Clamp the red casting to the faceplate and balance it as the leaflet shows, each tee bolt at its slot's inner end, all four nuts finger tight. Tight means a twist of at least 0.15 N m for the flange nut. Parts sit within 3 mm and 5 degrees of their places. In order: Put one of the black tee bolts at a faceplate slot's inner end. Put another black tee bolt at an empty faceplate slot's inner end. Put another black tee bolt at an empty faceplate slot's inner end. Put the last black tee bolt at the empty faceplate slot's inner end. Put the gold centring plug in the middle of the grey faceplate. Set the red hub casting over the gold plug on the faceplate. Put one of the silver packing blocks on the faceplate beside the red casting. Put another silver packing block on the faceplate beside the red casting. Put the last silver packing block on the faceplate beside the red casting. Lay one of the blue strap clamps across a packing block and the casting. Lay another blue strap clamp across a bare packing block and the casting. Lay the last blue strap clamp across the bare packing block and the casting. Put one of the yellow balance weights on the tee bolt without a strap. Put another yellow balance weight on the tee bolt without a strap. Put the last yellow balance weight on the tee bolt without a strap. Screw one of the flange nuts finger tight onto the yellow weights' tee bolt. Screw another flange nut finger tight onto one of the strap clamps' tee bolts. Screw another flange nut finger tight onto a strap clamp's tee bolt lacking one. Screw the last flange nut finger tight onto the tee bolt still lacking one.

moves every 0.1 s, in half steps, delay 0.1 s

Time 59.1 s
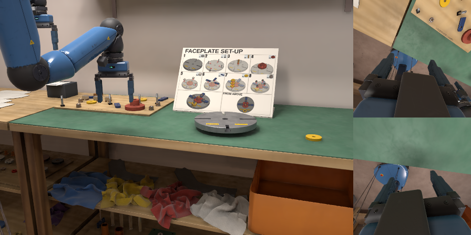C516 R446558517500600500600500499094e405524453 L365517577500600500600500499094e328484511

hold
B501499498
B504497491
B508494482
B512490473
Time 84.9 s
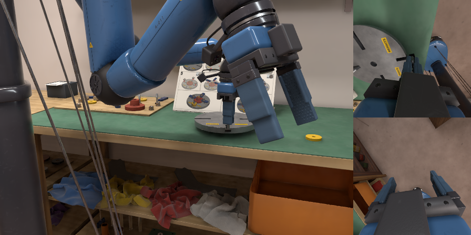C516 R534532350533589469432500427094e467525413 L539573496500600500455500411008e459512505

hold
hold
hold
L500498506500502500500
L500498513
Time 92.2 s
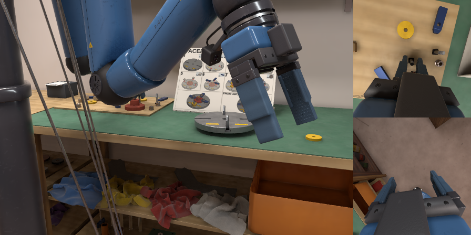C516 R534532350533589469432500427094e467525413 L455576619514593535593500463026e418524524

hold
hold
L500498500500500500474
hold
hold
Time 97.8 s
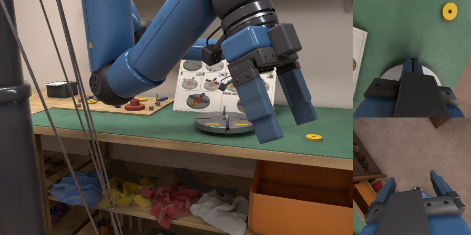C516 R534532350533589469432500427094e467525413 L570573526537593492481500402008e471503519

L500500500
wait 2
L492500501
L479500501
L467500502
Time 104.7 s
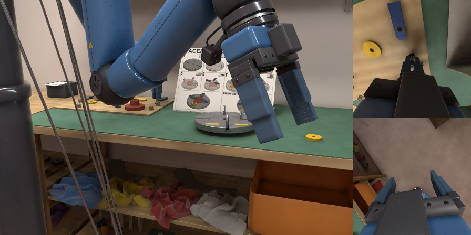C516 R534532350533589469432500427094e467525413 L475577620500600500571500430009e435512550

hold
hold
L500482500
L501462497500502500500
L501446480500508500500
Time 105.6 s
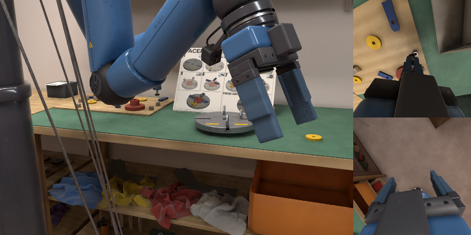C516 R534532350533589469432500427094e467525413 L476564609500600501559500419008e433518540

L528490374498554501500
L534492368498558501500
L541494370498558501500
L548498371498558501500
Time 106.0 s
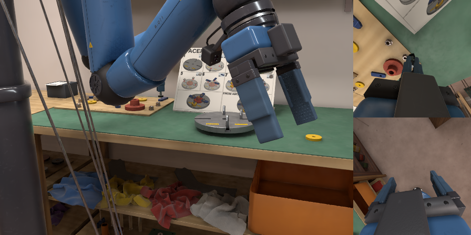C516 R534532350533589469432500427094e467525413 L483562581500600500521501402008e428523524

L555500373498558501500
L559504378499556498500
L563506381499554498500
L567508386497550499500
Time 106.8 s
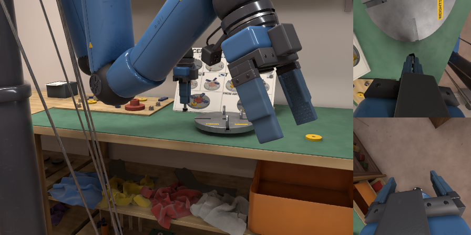C516 R534532350533589469432500427094e467525413 L507566533499600500449500414008e432523514

L508536488499504498500
L502524499
L500510500
L500502500
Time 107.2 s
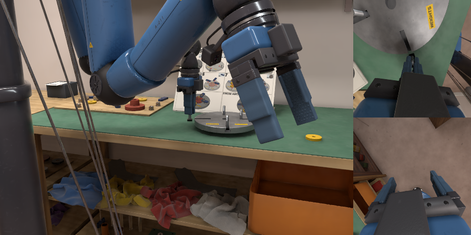C516 R534532350533589469432500427094e467525413 L509573530500600500445500416008e432523514

hold
hold
hold
L504500500
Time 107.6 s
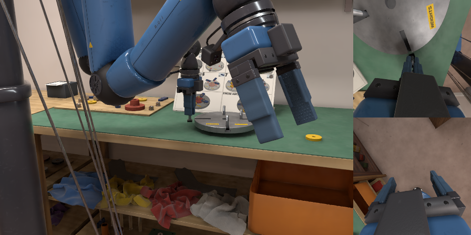C516 R534532350533589469432500427094e467525413 L509573530500600500445500416008e432523514

L510500498
L510498498
L506500500
L504502499
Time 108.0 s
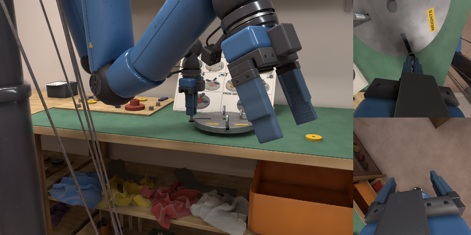C516 R534532350533589469432500427094e467525413 L511573530500600500445500416008e433523514

L502504499
L502504499
L504504500
L504502500
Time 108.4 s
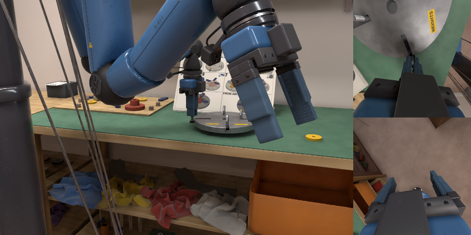C516 R534532350533589469432500427094e467525413 L512574530500600500445500416008e434522514

L506500500
hold
hold
hold
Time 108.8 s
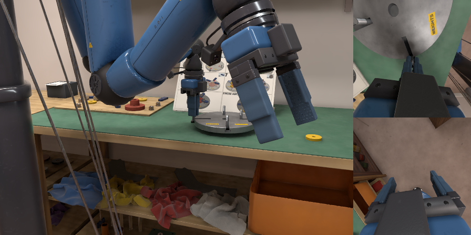C516 R534532350533589469432500427094e467525413 L513574530500600500445500416008e435522514

L508500499
L518498498
L531498497
L542500497
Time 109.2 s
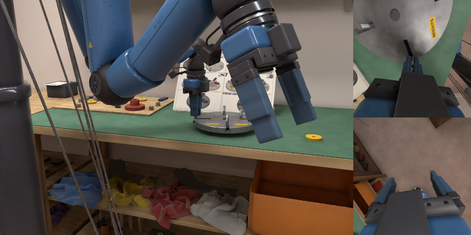C516 R534532350533589469432500427094e467525413 L516574530500600500445500416008e438521515

L546500498
L542498497
L533498496
L523498498
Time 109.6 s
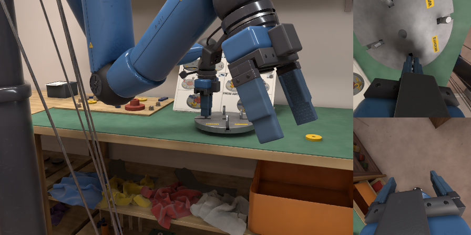C516 R534532350533589469432500427094e467525413 L526574529500600500445500416008e447518516

L511500500
L504498500
hold
hold
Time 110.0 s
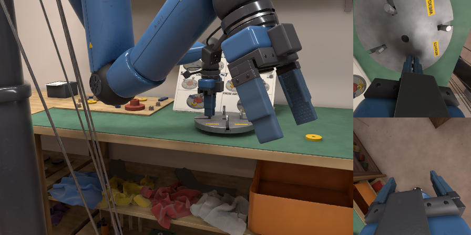C516 R534532350533589469432500427094e467525413 L527574529500600500445500416008e448518516

L500500500500502500515
L500500500500502500514
hold
hold
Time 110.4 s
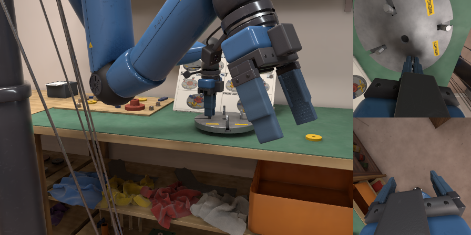C516 R534532350533589469432500427094e467525413 L527574529500600500445500417021e448518516

hold
hold
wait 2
L500484500
L498464501500498500514
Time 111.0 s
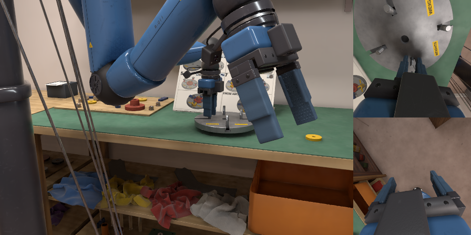C516 R534532350533589469432500427094e467525413 L527573529500600500445500417022e448518516

L493446509499496498500
L482438520499492498500
L464456537499482496500
L450478555499474496500
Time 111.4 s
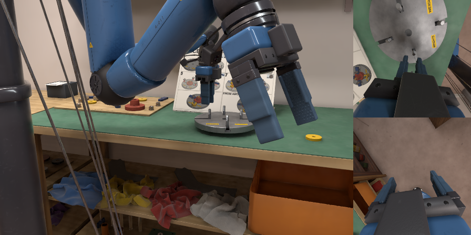C516 R534532349533589469432500427094e467525413 L523561533502600499451500413036e445519517

L439492565497470497500
L435496571496468495500
L427498580497464492500
L421496587499460492500
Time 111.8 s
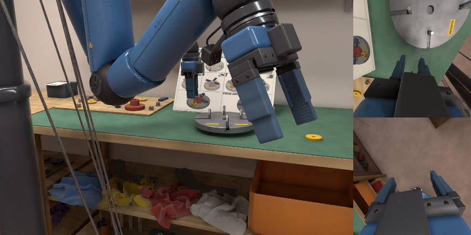C516 R534532350533589469432500427094e467525413 L508560549507600498474499403036e434522519

L415496593499458492500
L414496596501458491500
L414498596501456491500
L413498598502456493500
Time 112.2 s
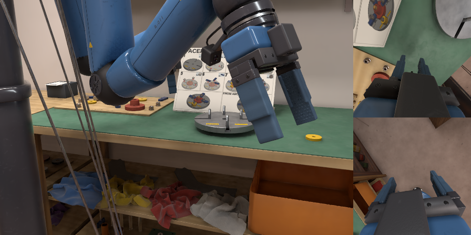C516 R534532350533589469432500427094e467525413 L489559570515599500507499400036e423524519

L413498598504458492500
L413498600504456492500
L413500598504456492500
L413500600506456493500
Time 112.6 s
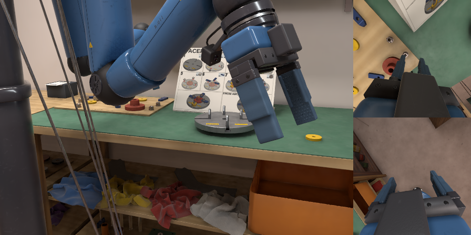C516 R534532350533589469432500427094e467525413 L470559592520598507539499408036e419524521

L413500600506456493500
L411500601506456493500
L411500601507456495500
L411502601509456495500
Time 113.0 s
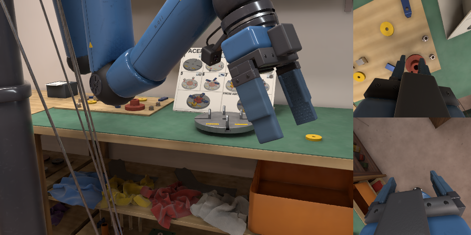C516 R534532350533589469432500427094e467525413 L450559614521596518568499426036e418523529

L410502602509458495500
L410502602509456495500
L410502602509456497500
L408504602510456498500
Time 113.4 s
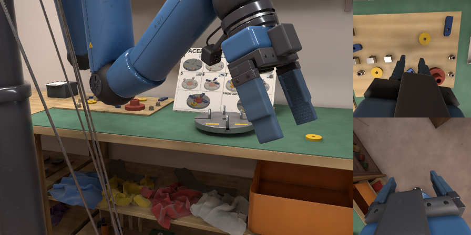C516 R534532350533589469432500427094e467525413 L430560636517594530588499452036e415520540

L408504602510456498500
L409504600510456498500
L409504600510456498500
L411504595511458500500
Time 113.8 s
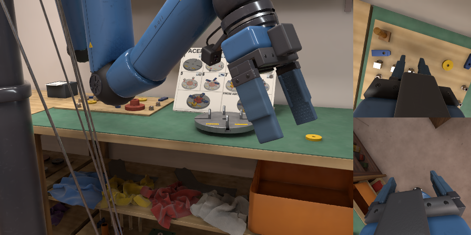C516 R534532350533589469432500427094e467525413 L410561658507591540599499484036e410513554

L422502584509464501500
L436502568507470502500
L450500555507476502500
L462500542504482500500
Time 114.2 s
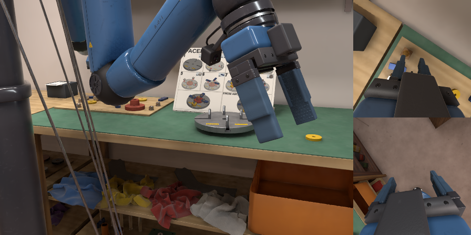C516 R534532350533589469432500427094e467525413 L395562673497589546600500508036e406505567

L481498524503490501500
L495498508
hold
hold
L502508499
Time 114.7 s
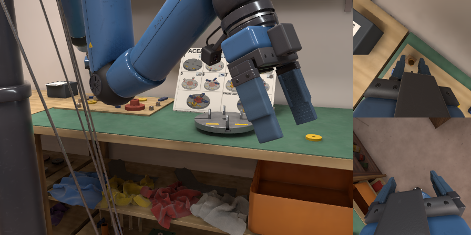C516 R534532350533589469432500427094e467525413 L392562676494588546599500512036e405502570

L502520499
L500532500
L500540500
L500534500
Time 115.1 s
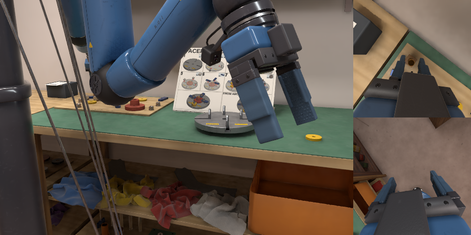C516 R534532350533589469432500427094e467525413 L392567676494588546599500512036e405501571

L500522500
L500510500
hold
hold
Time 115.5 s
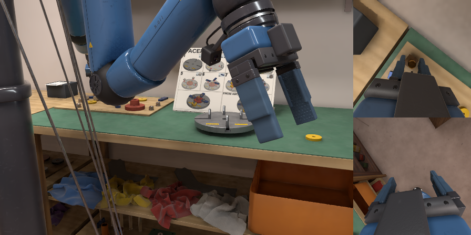C516 R534532350533589469432500427094e467525413 L392572676494588546599500512036e405500572

L499500498500500500464
hold
L500500500
hold
